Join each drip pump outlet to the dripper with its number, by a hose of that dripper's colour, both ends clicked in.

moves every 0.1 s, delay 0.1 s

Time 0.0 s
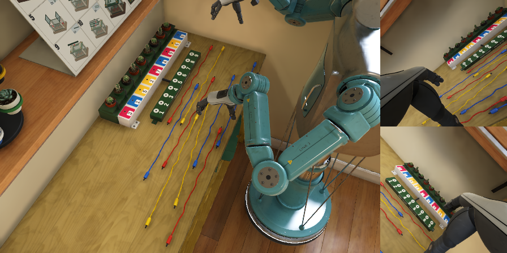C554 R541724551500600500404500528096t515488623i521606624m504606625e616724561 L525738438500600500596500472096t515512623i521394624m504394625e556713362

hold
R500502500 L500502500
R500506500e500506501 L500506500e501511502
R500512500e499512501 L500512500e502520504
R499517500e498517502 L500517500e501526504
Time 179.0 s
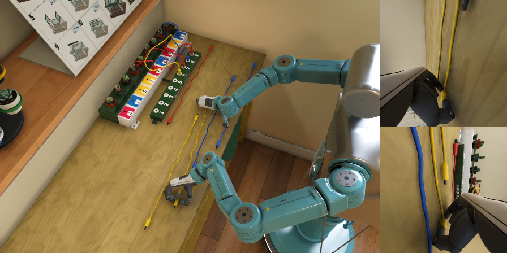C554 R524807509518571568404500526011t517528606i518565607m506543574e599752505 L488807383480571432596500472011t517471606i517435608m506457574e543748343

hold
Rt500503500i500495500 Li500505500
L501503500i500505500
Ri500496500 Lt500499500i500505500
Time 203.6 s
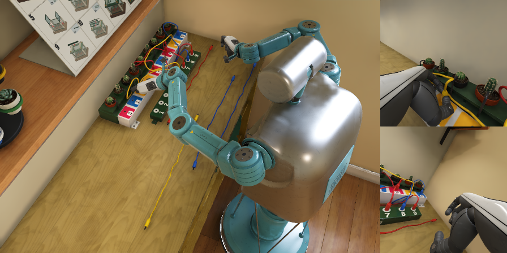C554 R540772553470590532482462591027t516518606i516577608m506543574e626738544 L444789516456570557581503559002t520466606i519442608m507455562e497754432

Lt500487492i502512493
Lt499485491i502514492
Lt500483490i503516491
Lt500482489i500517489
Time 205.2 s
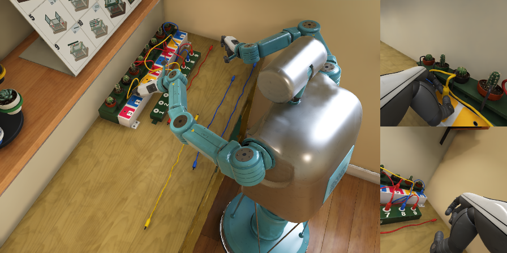C554 R540772553470590532482462591027t516518606i516577608m506543574e626738544 L445793516456570557581503559002t520465606i518442608m507455562e497753433

L501508501e502501502
hold
L500504501
L500502500
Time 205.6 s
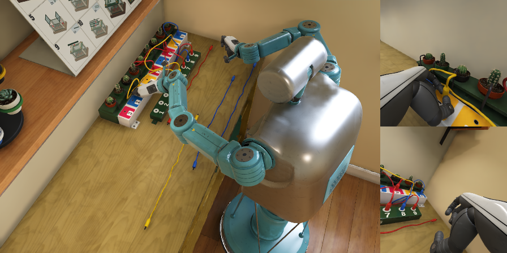C554 R540772553470590532482462591027t516518606i516577608m506543574e626738544 L445794516456570556581503559002t520465606i519442608m507455562e497753433

hold
hold
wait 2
Lt499483490i503516490
Lt499493496i501507496
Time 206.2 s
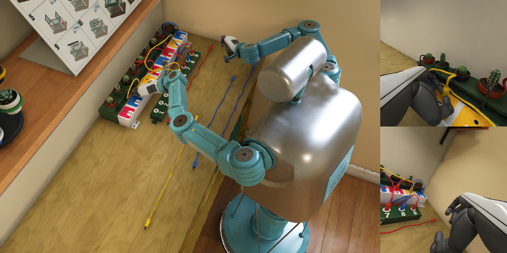C554 R540772553470590532482462591027t516518606i516577608m506543574e626738544 L445794516456570556581503559002t520465606i518442608m507455562e497753433

L500501501t500501500i499500500
Li499499500
Lt501502500i500498500
Lt501503500i500497500
Lt500505500i500494500m500500501
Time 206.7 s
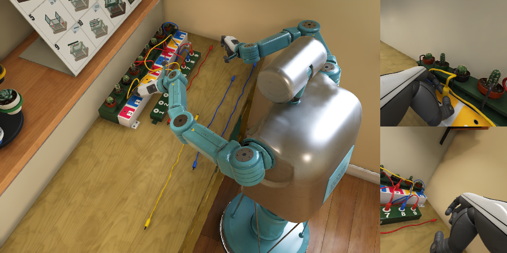C554 R540772553470590532482462591027t516518606i516577608m506543574e626738544 L445794516456570556581503559004t520466606i518441608m507455562e497753433

L500501500t498505501i499493501m500501505
Lt498502501i499494501m500501506
Lt498500500i499495501m500500506
Lt498500500m500500506
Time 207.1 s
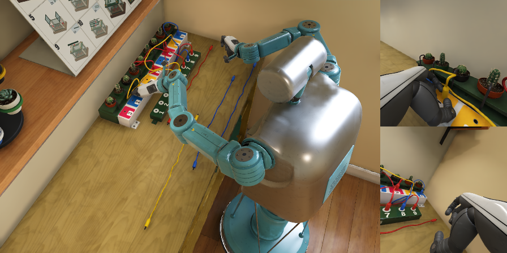C554 R540772553470590532482462591027t516518606i516577608m506543574e626738544 L445794516456570556581503559011t520471607i518435607m507456566e497753433

Lt497500499i499498500m500500505
L499501500t497500500m500501504
L499496501i499498500m500501503
L498490502t499497499i500503499m500501501
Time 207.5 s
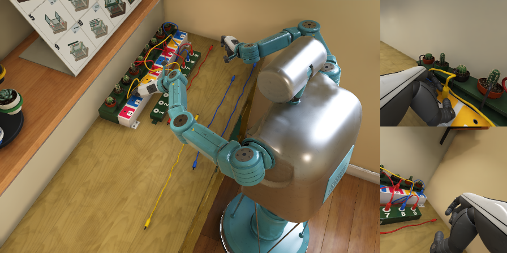C554 R540772553470590532482462591027t516518606i516577608m506543574e626738544 L445794516457570556581503559012t518471606i517433608m507456573e497753433

L499489502t501493498i501507498m500500497
Lt502489496i502512496m500500497
L500499500t501503501i500499501m500500501
Lt500506502i499497502
